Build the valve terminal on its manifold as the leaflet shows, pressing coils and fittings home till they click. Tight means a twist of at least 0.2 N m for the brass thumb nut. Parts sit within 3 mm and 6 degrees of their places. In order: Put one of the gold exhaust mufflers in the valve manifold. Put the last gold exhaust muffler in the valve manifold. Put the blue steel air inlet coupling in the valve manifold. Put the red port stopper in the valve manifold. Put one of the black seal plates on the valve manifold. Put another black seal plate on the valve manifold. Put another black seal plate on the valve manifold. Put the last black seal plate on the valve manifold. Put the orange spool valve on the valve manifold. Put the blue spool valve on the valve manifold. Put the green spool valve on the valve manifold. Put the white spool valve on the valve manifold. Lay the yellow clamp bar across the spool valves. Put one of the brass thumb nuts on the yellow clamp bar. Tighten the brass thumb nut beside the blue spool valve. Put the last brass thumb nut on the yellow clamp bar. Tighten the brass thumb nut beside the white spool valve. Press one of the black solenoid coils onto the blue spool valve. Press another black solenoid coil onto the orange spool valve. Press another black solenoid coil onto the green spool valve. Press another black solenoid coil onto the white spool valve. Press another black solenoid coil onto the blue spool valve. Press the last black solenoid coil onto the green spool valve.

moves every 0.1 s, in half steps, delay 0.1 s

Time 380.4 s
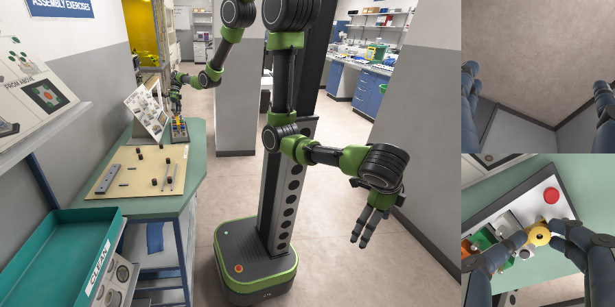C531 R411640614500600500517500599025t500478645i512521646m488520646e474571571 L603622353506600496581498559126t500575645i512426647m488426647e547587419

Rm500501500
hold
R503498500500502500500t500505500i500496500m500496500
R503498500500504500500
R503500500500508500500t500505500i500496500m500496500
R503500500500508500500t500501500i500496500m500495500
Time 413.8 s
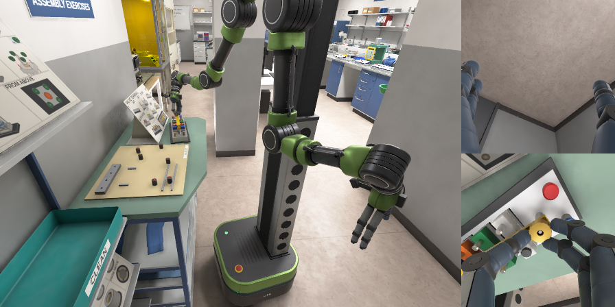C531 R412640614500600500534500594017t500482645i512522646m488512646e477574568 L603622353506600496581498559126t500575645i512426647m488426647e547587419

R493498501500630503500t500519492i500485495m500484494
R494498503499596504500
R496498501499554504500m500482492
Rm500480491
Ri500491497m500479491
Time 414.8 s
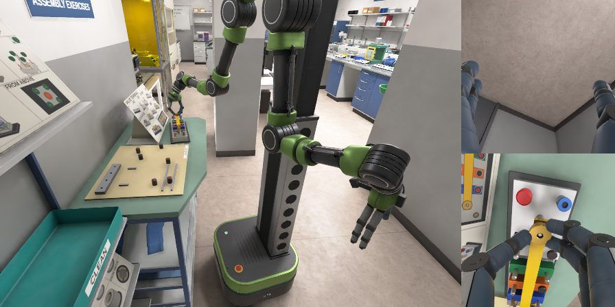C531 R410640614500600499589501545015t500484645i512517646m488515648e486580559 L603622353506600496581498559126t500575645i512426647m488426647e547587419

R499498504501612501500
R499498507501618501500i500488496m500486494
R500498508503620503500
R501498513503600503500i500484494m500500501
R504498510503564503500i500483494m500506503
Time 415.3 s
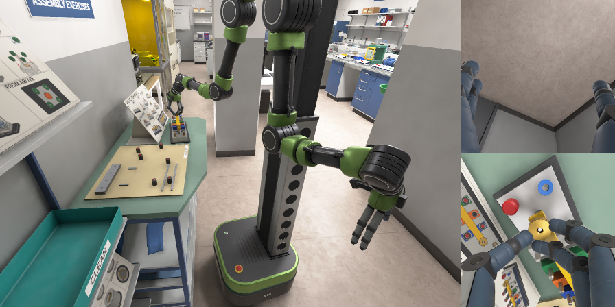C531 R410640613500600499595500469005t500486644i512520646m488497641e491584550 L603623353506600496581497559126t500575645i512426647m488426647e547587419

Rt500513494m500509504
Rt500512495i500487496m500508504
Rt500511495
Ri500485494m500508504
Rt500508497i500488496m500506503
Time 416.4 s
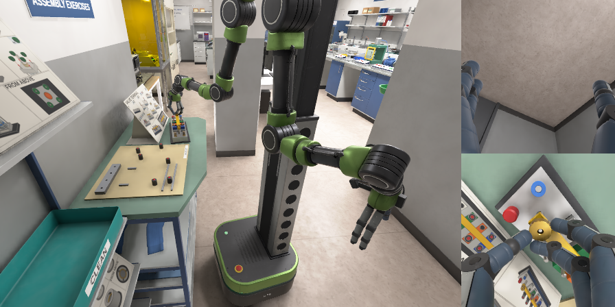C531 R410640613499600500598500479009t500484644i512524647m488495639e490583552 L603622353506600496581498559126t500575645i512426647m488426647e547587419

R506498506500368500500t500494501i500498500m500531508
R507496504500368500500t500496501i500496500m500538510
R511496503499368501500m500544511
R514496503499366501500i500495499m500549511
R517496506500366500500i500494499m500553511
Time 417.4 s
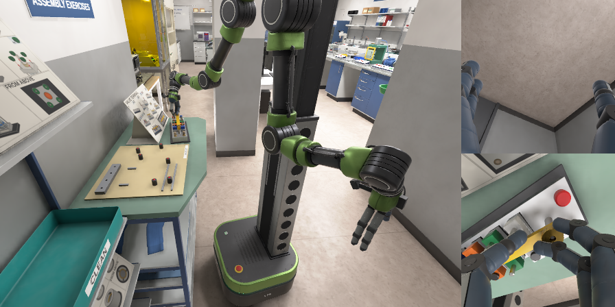C531 R409640611499600499518501598017t500479645i512525647m488501638e474572570 L603623352506600496581497559126t500575645i512426647m488426647e547587419

R510500521
Rt500498500i500489497
R511500523501500499500t500504500i500497499m500524511
R510502524501504499500i500498499m500515509
R510502524501506499500i500499500m500513509
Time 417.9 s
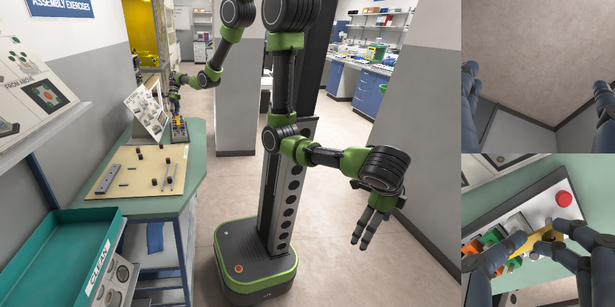C531 R410640612500600499518501598012t500481645i512523647m488497638e474571570 L603623352506600496581497559126t500575645i512426647m488426647e547587419

R508502520501508499500t500504500m500516509
R508500517500530500500t500500501i500499500m500518509
R507500513501572501500t500505499i500495499m500517509
R506498511501610501500t500512495i500489497m500513507
R504498510501632501500t500519491i500485495m500509506
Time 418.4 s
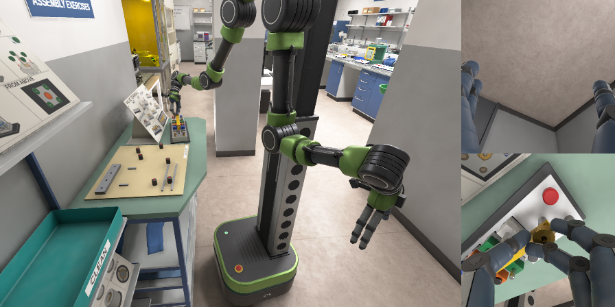C531 R410640614500600500550500586004t500485645i512520646m488492636e478575567 L603623353506600496581498559126t500575645i512426647m488426647e547587419

R501498510499614501500t500512495i500490497m500508507
R500498508500574503500t500513494i500490497m500506505
Ri500489497m500505505
Rm500505504
Rt500512495
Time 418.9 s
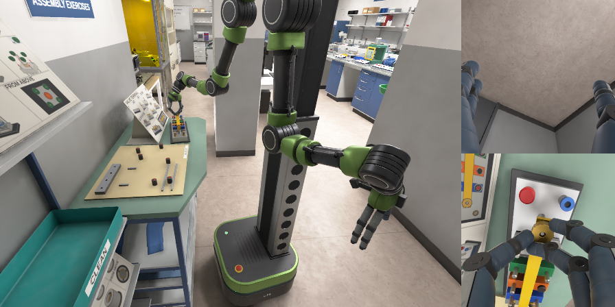C531 R411640614499600499586501551003t500487644i512521646m488493638e485580561 L603622353506600496581498559126t500575645i512426647m488426647e547587419

hold
R500500508500508500500t500510496i500489497
R500500508500540500500
R500500508500576500500t500509496
R500500508501602501500t500510496m500504503
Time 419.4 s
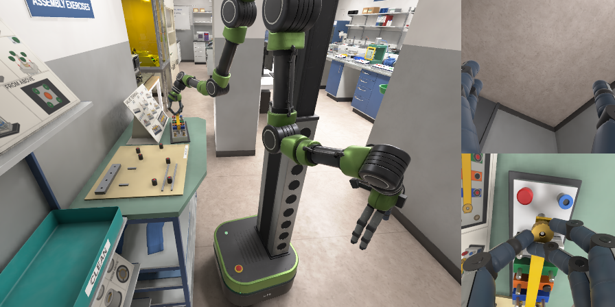C531 R410640614500600499594501534003t500487644i512521647m488493639e487581558 L603622353506600496581498559126t500575645i512426647m488426647e547587419

R500500508501614501500
R501500510501620501500t500509497i500490497m500502502
R501502510501614501500m500502502
R501502510503582503500m500499500
Rt500508497i500491497
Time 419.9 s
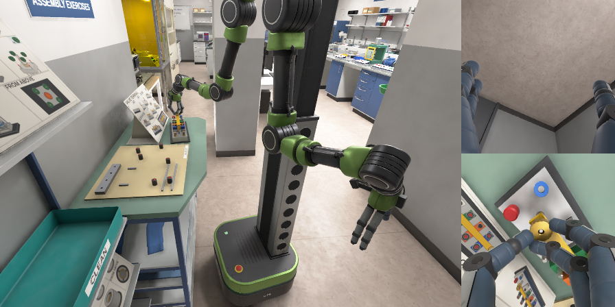C531 R410640614499600500591501458004t500487644i512521647m488496640e491584550 L603623353506600496581498559126t500575645i512426647m488426647e547587419

R503502506503518500500
Rt500506498i500492498
Rt500505499
hold
Ri500492498
R504502504500498500500t500502499i500496499
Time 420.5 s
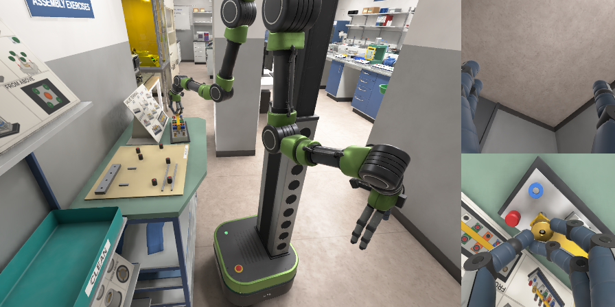C531 R410640614498600501587502451005t500487645i512521647m488496640e491584550 L603622353506600496581498559126t500575645i512426647m488426647e547587419

R504502504500496500500t500500499i500499500
R506504503499472499500t500498500i500501500m500502500
R506504503500434497500t500497500i500503500m500503501
R506502503500398497500t500496500i500504500m500505501
R504502501501378499500t500494500i500505499m500517504
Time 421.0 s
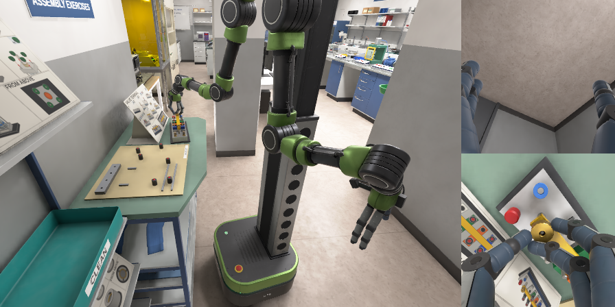C531 R410640614500600500598500479008t500483645i512524647m488493638e490583552 L603622353506600496581498559126t500575645i512426647m488426647e547587419

R504500501500370500500i500502499m500528507
R504498501499368501500i500499500m500535510
R508498503499366501500i500496500m500541511
R511498503499366501500i500495500m500545511
R516498504500366500500t500499501i500494500m500550511
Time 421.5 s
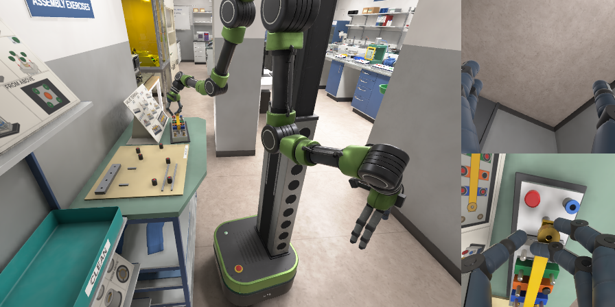C531 R408640613499600500575500566016t500478645i512524647m488498636e482578563 L602622353506600496581497559126t500575645i512426647m488426647e547587419

R517500506499368499500m500554510
R516502507499390499500m500554509
R508514500496430499500i500499500m500543505
Ri500501500m500493502
R497498497m500473500
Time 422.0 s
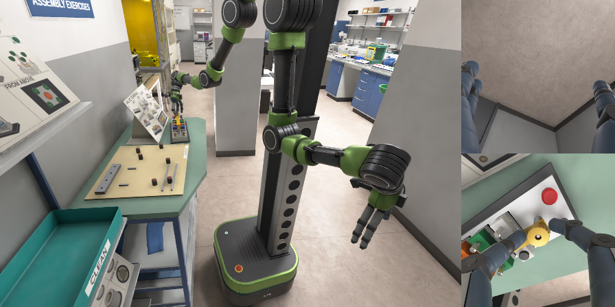C531 R411640615499600499518501598042t500477646i512521647m488553648e474571571 L603622353506600496581498559126t500575645i512426647m488426647e547587419

Rm500469499
hold
Rm500492499
hold
Rt500506500i500494500m500494500
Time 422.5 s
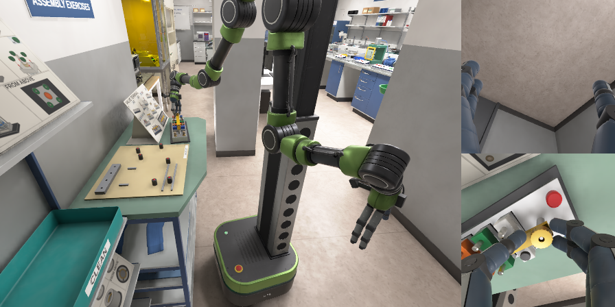C531 R411640614500600499517501599027t500477646i512521647m488522647e473571571 L603622353506600496581498559126t500575645i512426647m488426647e547587419

R503500500500504500500m500494500
R503500500500506500500t500506500i500494500m500494500
R503500497500508500500t500502499i500498499m500497499
R503498497500532500500t500507497i500496498m500493497
R501500499500574500500t500512495i500493497m500489496
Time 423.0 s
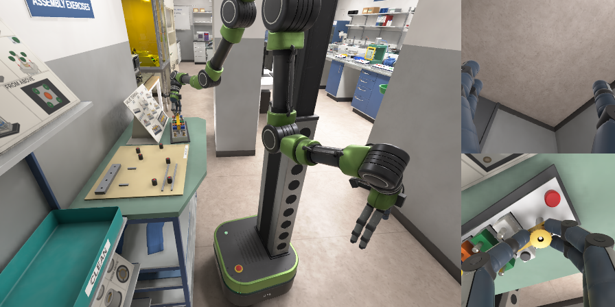C531 R411640614500600499523501597017t500483645i512515646m488520647e474572571 L603622353506600496581498559126t500575645i512426647m488426647e547587419

R503498500500612500500t500512495i500491497m500488496
R503498500500632500500t500513494i500491497m500487495
R504496496499616501500t500514494m500484494
R506496494499574504500t500515493i500494497m500481493
Ri500496498m500478492
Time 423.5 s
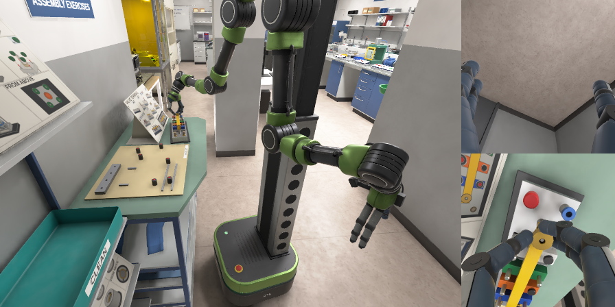C531 R410640616500600500584500555012t500486644i512509644m488522647e484579562 L602622353506600495581498559126t500575645i512426647m488426647e547587419

Ri500496498m500477491
R507496490500504500500i500497499
hold
hold
R507496490499498499500t500511496i500498499m500482494
R507496490499492499500t500504499i500499500m500494499
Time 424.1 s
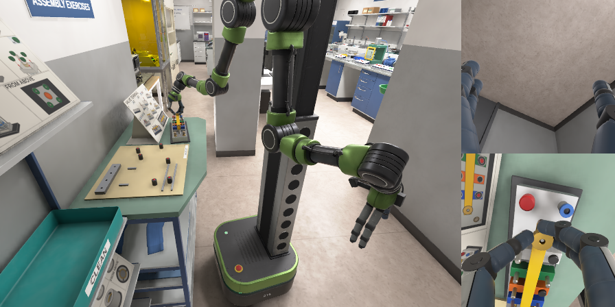C531 R410640616499600500586501550011t500487644i512508644m488522647e485579561 L602622353506600496581498559126t500575645i512426647m488426647e547587419

R507496490499474499500t500499500i500501500m500501500
R509498489500458500500t500498500i500502500m500502500
R507498490499462501500t500497499i500503499m500503499
R508498492i500503499
R508498492499492499500t500498500m500502500
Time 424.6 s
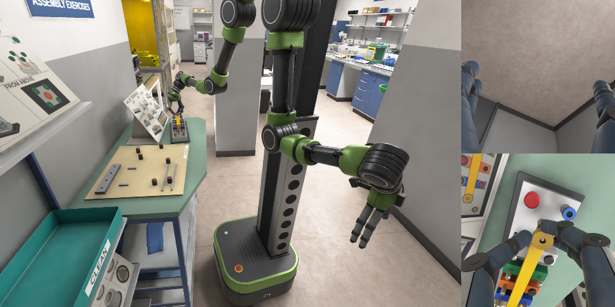C531 R410640615498600500575501566017t500484644i512512645m488525647e482578563 L602622353506600496581498559126t500575645i512426647m488426647e547587419

Rm500501500
Rm500498500
R508498494m500497500
Rt500501502i500500502m500491500
R508498494499504499500i500503502m500488500
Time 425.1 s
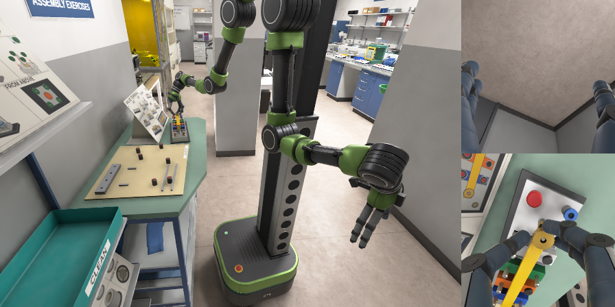C531 R410640615499600500574501568020t500482644i512514645m488524647e482578564 L602622353506600496581498559126t500575645i512426647m488426647e547587419

R507498496500506500500t500502501i500503501m500499499
R504498496500508500500t500501499i500498499m500496498
R503498497500508500500t500510496i500490497m500491496
R503498497500510500500t500518491i500482493m500484494
R503498497500526500500t500525486i500475489m500478491
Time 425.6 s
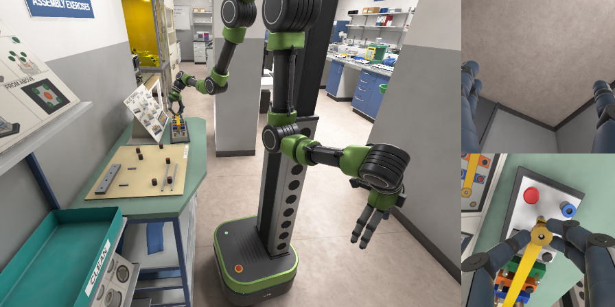C531 R411640614499600500577501564015t500485644i512516647m488519646e483578563 L603622353506600496581498559126t500575645i512426647m488426647e547587419

R503498497500556500500
R503498497500584500500m500479491
R504498496499600501500t500524487m500478491
R506498494499588501500
R504496490499556501500i500482491m500476490
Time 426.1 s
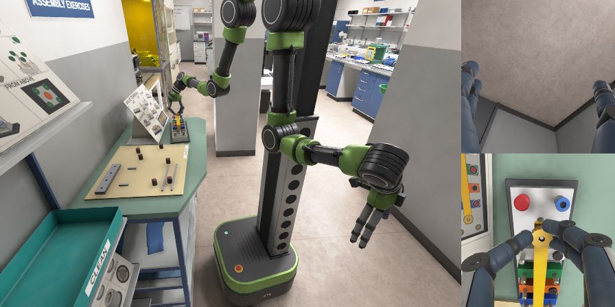C531 R411640616499600500598501522011t500486643i512510645m488519646e488582556 L602622353506600495581498559126t500575645i512426647m488426647e547587419

Ri500486493
Rt500523488i500489494m500475490
hold
hold
R507496487500496500500t500517492i500492496m500481493
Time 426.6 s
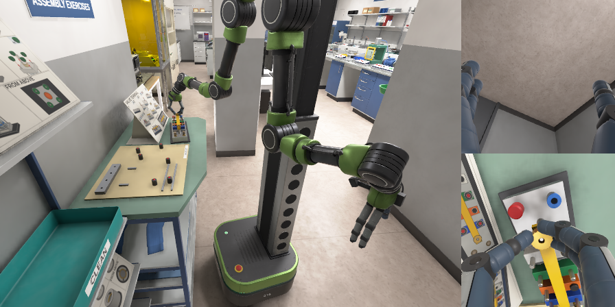C531 R411640616499600500600501505010t500486643i512508644m488520646e489582555 L603622353506600495581498559126t500575645i512426647m488426647e547587419

R509496489499490501500t500506498i500497499m500493498
R511496489t500499500i500501500m500501500
R511496489t500498500i500502500m500502500
R511498489499498499500t500498499i500503499m500504500
Rt500499499i500504499
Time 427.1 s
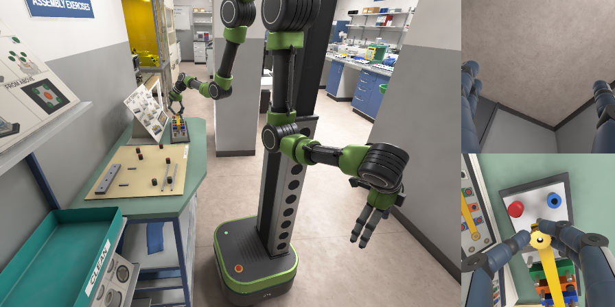C531 R411640616498600500599502510016t500482644i512509645m488522647e490583555 L603622353506600496581498559126t500575645i512426647m488426647e547587419

Ri500504500m500501500
Ri500505501m500499500
Ri500502500m500498500
hold
R503500497500476500500
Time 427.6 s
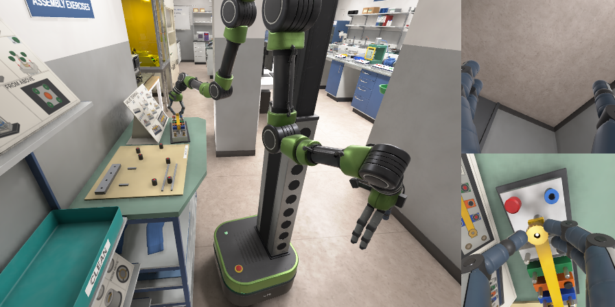C531 R412640615499600500599501510022t500479644i512515645m488522647e490583555 L603622353506600496581498559126t500575645i512426647m488426647e547587419

R503500497500434500500t500503499i500498499
R504500499501396499500t500504499
R504498499500374500500i500497499
R501496499499390501500t500505499i500496499
R501496499499430501500t500505499i500495499
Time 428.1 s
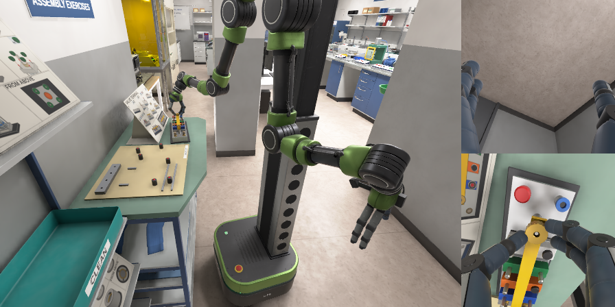C531 R412640614499600500573500568022t500480644i512517645m488522647e484578563 L603622353506600496581498559126t500575645i512426647m488426647e547587419

Ri500494499
R503496497499490499500t500505499i500493498
Ri500492498
hold
R504498499t500499501i500499500m500496500
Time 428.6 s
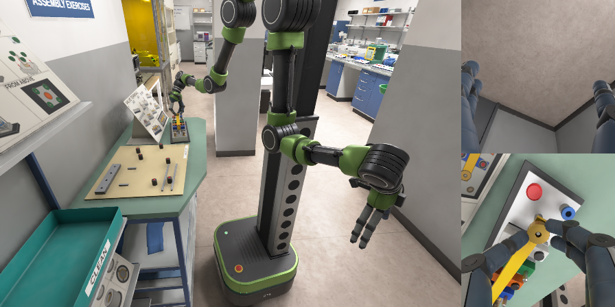C531 R412640614499600499563501578021t500481644i512516646m488521647e482577565 L603622353506600496581498559126t500575645i512426647m488426647e547587419

R503498500500504500500t500497501i500501500m500495500
R501498499500506500500m500495500
R501498499500508500500i500501500m500495500
R501498499500508500500t500504499i500497499m500497499
R500500500500510500500t500516494i500488496m500489496
R500500500500516500500t500527487i500478491m500481491
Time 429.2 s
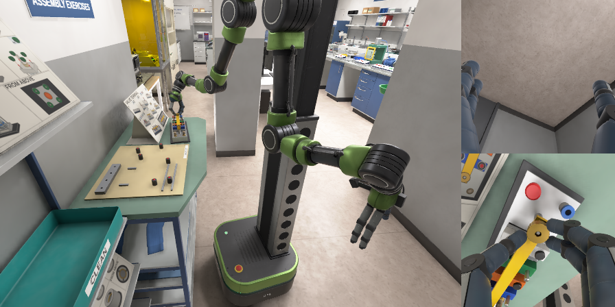C531 R412640614500600499566501575019t500480645i512517646m488515646e482577564 L603622353506600496581498559126t500575645i512426647m488426647e547587419

R500498500500544500500t500523489m500484493
R500498500501570501500t500520491i500481492m500487494
R500496500500564503500t500521491i500480492m500485494
Rt500524489i500479491m500482492
R503498497499516501500t500527486i500477489m500478489
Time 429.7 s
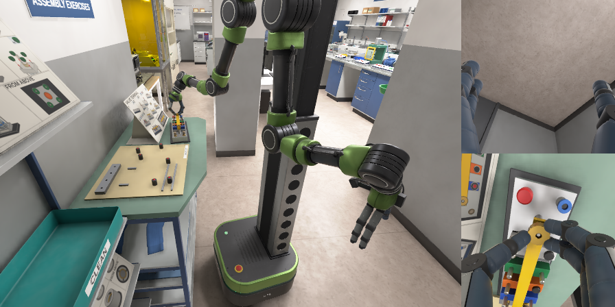C531 R412640615499600500587501549014t500483643i512515646m488513645e486580560 L603622353506600496581498559126t500575645i512426647m488426647e547587419

Rt500528484i500475488m500477488
Rt500528485
Rm500477489
R504498499500514500500
R503498500500532500500
R503498500500538500500
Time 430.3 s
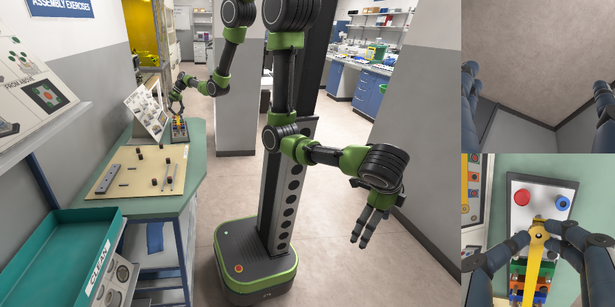C531 R412640614499600500590501543014t500483643i512515646m488513645e487581559 L603622353506600496581498559126t500575645i512426647m488426647e547587419

hold
Ri500474487m500484492
R501496504500506503500
hold
hold
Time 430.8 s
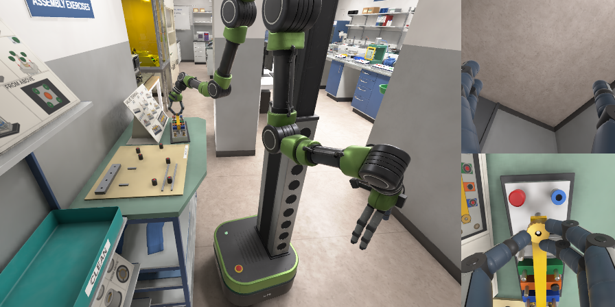C531 R412640614499600500595501530011t500483643i512516646m488508644e488582557 L603622353506600496581498559126t500575645i512426647m488426647e547587419

R500498506500522500500
R500498506500538500500
R500496506500536500500
Ri500473486m500487493
hold
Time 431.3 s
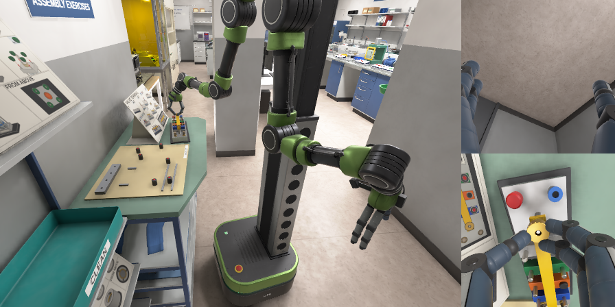C531 R412640613499600499599501515011t500483643i512516646m488507643e489582555 L603622353506600496581498559126t500575645i512426647m488426647e547587419

hold
hold
R501498507501522501500
R501498507501538501500i500471486m500488495
R501496507501538501500
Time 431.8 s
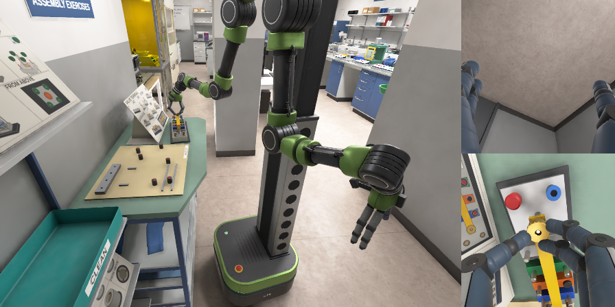C531 R412640613499600499600501508011t500483643i512516646m488507643e490583554 L603622353506600496581498559126t500575645i512426647m488426647e547587419

hold
hold
R504498507
Rm500485492
hold
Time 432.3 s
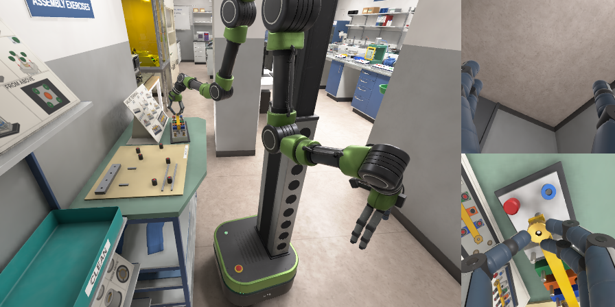C531 R411640614499600500600501495012t500483643i512516646m488509645e491583553 L603622353506600496581498559126t500575645i512426647m488426647e547587419

Rt500515494i500485494m500492496
Rt500500501i500500501m500499500
Rt500499500i500501500m500501500
Rt500498500i500503500m500502501
Rt500498499i500503499m500503500
hold
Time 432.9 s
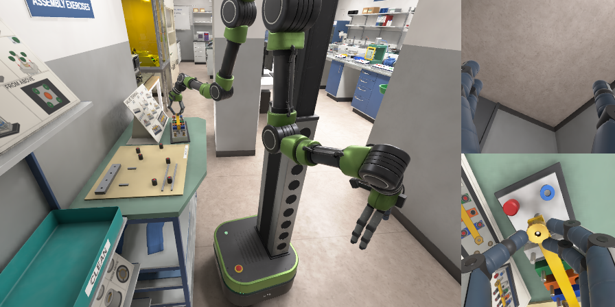C531 R412640614499600500600501494019t500479644i512519647m488512645e491583553 L603622353506600496581498559126t500575645i512426647m488426647e547587419

hold
hold
R501492501
R503480500
R501466487500498500500
R499458465500496500500t500502500
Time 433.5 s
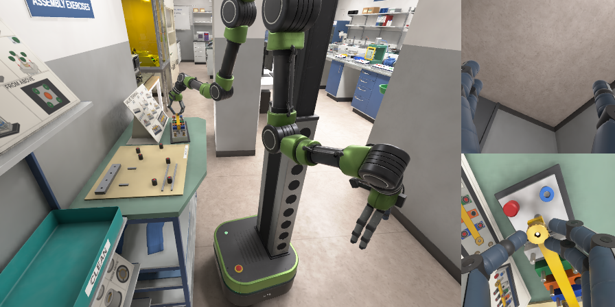C531 R412638615499600500600501494021t500479643i512520646m488514645e491583552 L603622353506600496581498559126t500575645i512426647m488426647e547587419

R496460431500492500500t500501501i500501501m500506501
R493468397500490500500t500499501i500501500m500507501
R492478370499488499500t500498501m500507501
R492488359499486499500t500498501i500501500
R492494356499486499500
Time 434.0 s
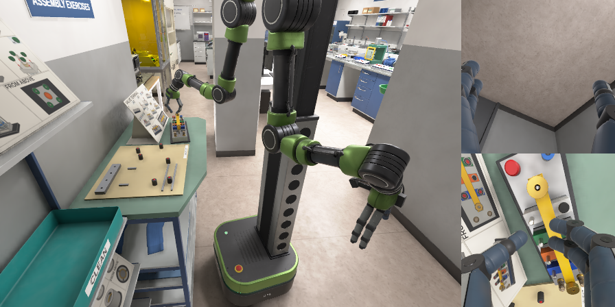C531 R410631596499600500600501501025t500478644i512521646m488520646e497586543 L603622353506600496581498559126t500575645i512426647m488426647e547587419

R492498356499486501500t500499501
R489502356499486501500
R490504357499486501500
R490508357499486499500
R490514357499486499500
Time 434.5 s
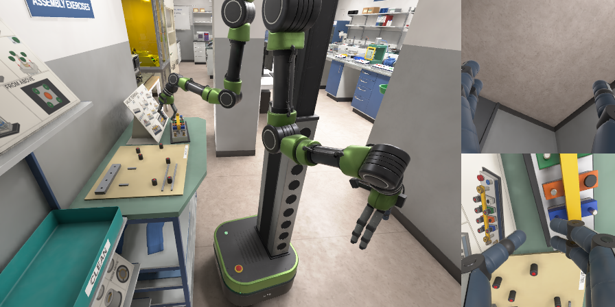C531 R408631566499600500599501511027t500477645i512522647m488521646e505587535 L603622353506600496581498559126t500575645i512426647m488426647e547587419

R490522357497486500500
R490530360499486501500
R493544374499486501500
R494560401499488501500
R497558435497490500500
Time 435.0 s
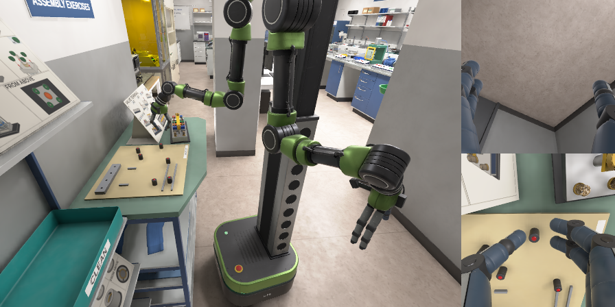C531 R405638537499600501598501521027t500477646i512522647m488521646e509588533 L603622353506600496581498559126t500575645i512426647m488426647e547587419

R500538466
hold
R500504497
hold
hold
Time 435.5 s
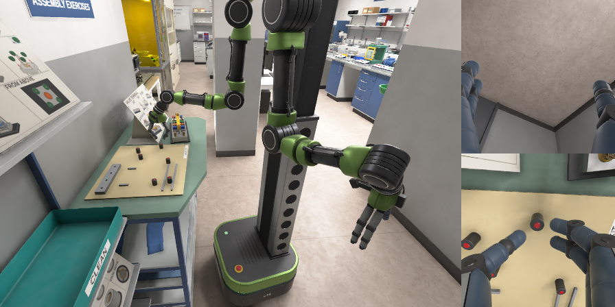C531 R405644531499600500597501524027t500477646i512522647m488521646e509588533 L603622353506600496581498559126t500575645i512426647m488426647e547587419

hold
hold
R500500503
R499502504
hold
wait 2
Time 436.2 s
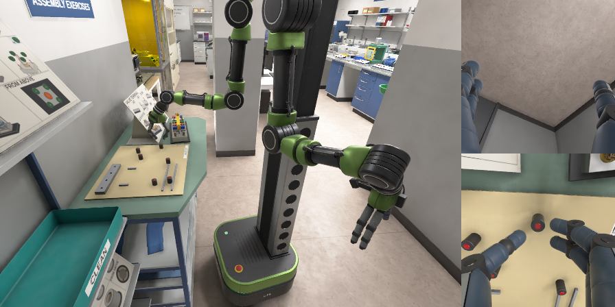C531 R405644531499600499597501524027t500477646i512522647m488521646e508587533 L603622353506600496581498559126t500575645i512426647m488426647e547587419

R500506494
R500514489
R500530489
R500542494
R501546499
R500538500501498501500
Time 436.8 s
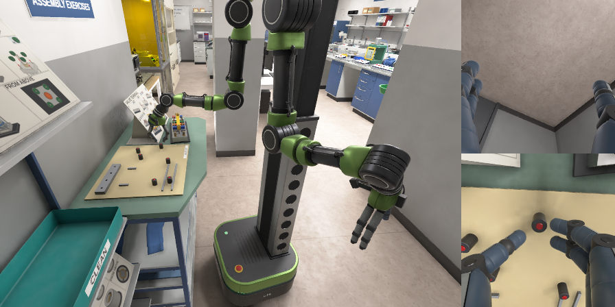C531 R404650529500600499597501524027t500477646i512522647m488521646e508587533 L603622353506600496581498559126t500575645i512426647m488426647e547587419

R501526501
R501518501
R501510501500500500500
hold
hold
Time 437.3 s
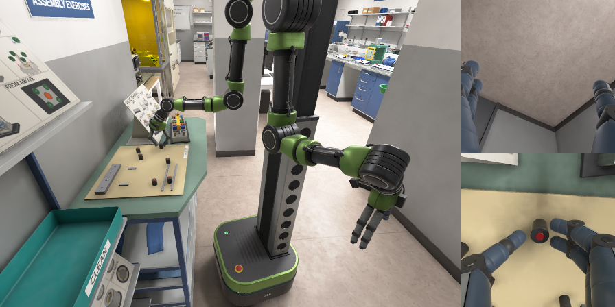C531 R404655529499600500597501525027t500477646i512522647m488521646e507587533 L603622353506600496581498559126t500575645i512426647m488426647e547587419

hold
R501500501t500504500i500496500m500497501
Rt500505500i500495500m500496501
R501502501t500505500i500495500m500496500
Rt500505500i500495500m500494500
R501500501t500505500i500495500m500494500
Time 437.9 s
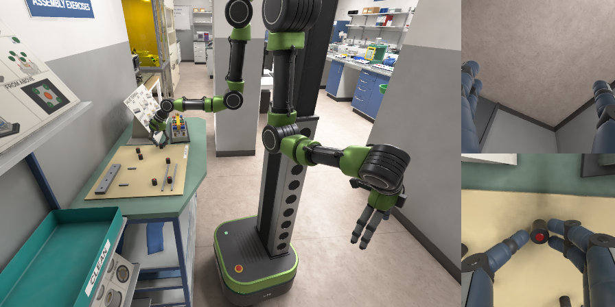C531 R404655529499600500597501525018t500482646i512517647m488518647e507587533 L603622353506600496581498559126t500575645i512426647m488426647e547587419

Rt500505500i500495500
Rt500501499i500499499m500499499
Rt500506497i500496498m500495498
R501494501t500511495i500492496m500492496
R501486501t500513494i500490496m500490496
